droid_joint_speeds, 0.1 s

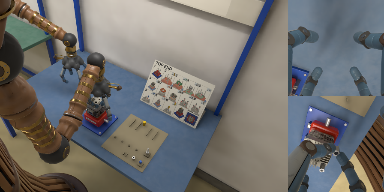R joints 6 4 -41 112 3 -115 -141, 463 14 213, 0 0 -100, -100 5 0, 9, tips 0 -14 178, 116 0 177, 0 14 178, -116 0 177. L joints 72 70 -129 103 57 -60 -43, 499 396 115, 0 0 -100, -1 100 0, 101, tips 0 60 179, 61 0 179, 0 -60 179, -60 0 179. Torso joints 691. Base. Camera 73 -745 1108, 49 52 -69, 78 -62 9

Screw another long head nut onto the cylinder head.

[0.37, 0.16, -0.63, -0.07, 0.18, 0.04, -0.92, 1.00, 0.000, 0.000, 0.000, 0.000, 0.000, 0.000, 0.000, 0.000, 0.000, 0.000, 0.000, 0.000, 0.00, 0.00, 0.00, 0.01, 0.00, 0.00, 0.01, 0.48, 0.000, 0.000, 0.000, 0.000, 0.000, 0.000, 0.000, 0.000, 0.000, 0.000, 0.000, 0.000, -0.002, 0.000, 0.000, 0.00]
